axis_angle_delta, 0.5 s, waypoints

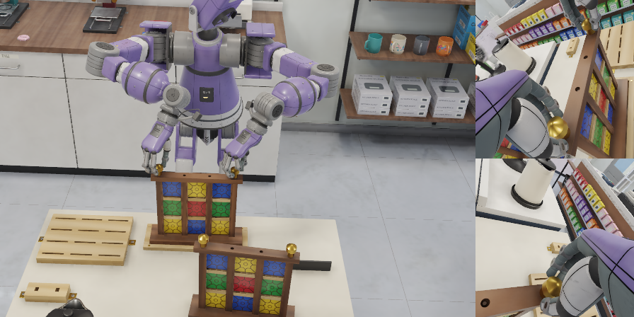R 560 -118 294, 0 0 -100, 81 -58 0, 27, tips 15 25 124, 24 68 125, 7 68 125, -11 42 56. L 557 115 295, 0 1 -100, -65 76 0, 27, tips 14 -26 124, 24 -69 125, 6 -68 125, -10 -43 56. Base. Camera 2001 85 1367, -81 2 -58, -1 100 5

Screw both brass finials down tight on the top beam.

right position: 0.0 0.0 0.0; rotation: 0.00 0.00 1.00 54.3; gripper: 3.1; thumb: 0.0 -0.2 -0.1; index: 0.0 0.2 0.0; middle: 0.0 0.2 0.0; ring: 0.1 -0.1 0.8
left position: 0.0 -0.1 0.1; rotation: -0.01 0.00 1.00 53.9; gripper: 3.1; thumb: 0.1 0.2 0.0; index: 0.0 -0.1 0.0; middle: 0.0 -0.1 0.0; ring: 0.0 0.2 0.7
base: 0.0 0.0 0.0
